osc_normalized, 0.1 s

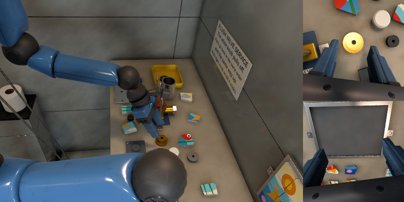R 328 -324 198, 0 0 -100, 0 100 0, 94. L 468 33 68, 41 -27 -87, -55 -83 0, 51. Base. Camera 252 -473 722, 25 68 -69, 96 -29 6

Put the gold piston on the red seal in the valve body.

[0.000, 0.000, 0.000, 0.000, 0.000, 0.000, -1.00, 0.041, -0.028, -0.002, -0.005, -0.012, -0.015, -0.08, 0.000, 0.000, 0.000]
